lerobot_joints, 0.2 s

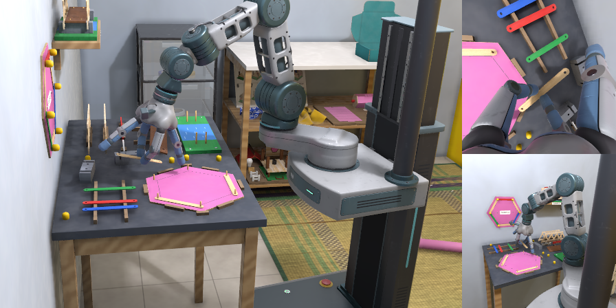R joints 43 -55 7 117 8 37 90, 595 -70 853, 33 -4 -94, 9 -99 7, 10, tips 0 -14 157, 112 0 148, 0 14 158, -112 0 148. Torso joints 462. Camera 903 1321 1442, -34 -86 -38, -93 35 4
{"j1.pos": 43.3, "j2.pos": -54.5, "j3.pos": 6.7, "j4.pos": 116.8, "j5.pos": 7.6, "j6.pos": 37.3, "j7.pos": 90.0, "grip.pos": 6, "thumb_x.pos": 0.0, "thumb_y.pos": -14.3, "thumb_z.pos": 157.3, "index_x.pos": 112.1, "index_y.pos": 0.0, "index_z.pos": 147.9, "middle_x.pos": 0.0, "middle_y.pos": 14.3, "middle_z.pos": 158.1, "ring_x.pos": -112.1, "ring_y.pos": 0.0, "ring_z.pos": 147.9, "t1.pos": 461.7}

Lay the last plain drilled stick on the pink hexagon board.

{"j1.pos": 44.6, "j2.pos": -54.8, "j3.pos": 4.5, "j4.pos": 118.3, "j5.pos": 6.0, "j6.pos": 42.6, "j7.pos": 84.2, "grip.pos": 0, "thumb_x.pos": 0.0, "thumb_y.pos": -10.6, "thumb_z.pos": 155.7, "index_x.pos": 112.0, "index_y.pos": 0.0, "index_z.pos": 147.9, "middle_x.pos": 0.0, "middle_y.pos": 8.2, "middle_z.pos": 155.3, "ring_x.pos": -112.0, "ring_y.pos": 0.0, "ring_z.pos": 147.9, "t1.pos": 461.7}
